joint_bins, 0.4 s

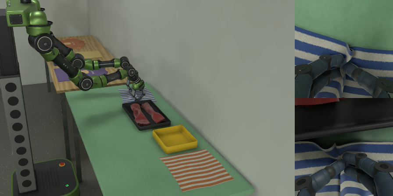R joints -13 33 64 -12 -58 -162, 719 -92 16, 0 0 -100, -100 4 0, 0, tips 0 -6 142, 12 6 144, -12 7 144. L joints -11 38 55 -8 -56 -168, 741 106 16, -3 0 -100, 100 -1 -3, 0, tips 0 6 142, 12 -9 144, -12 -8 145. Torso joints 640. Base. Camera -15 -2047 1014, 35 84 -43, 93 -37 3

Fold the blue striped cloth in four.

128 127 133 128 123 127 1 128 128 128 128 128 128 128 128 128 128 127 134 128 123 127 0 128 128 128 128 129 127 128 129 128 158 128 128 128
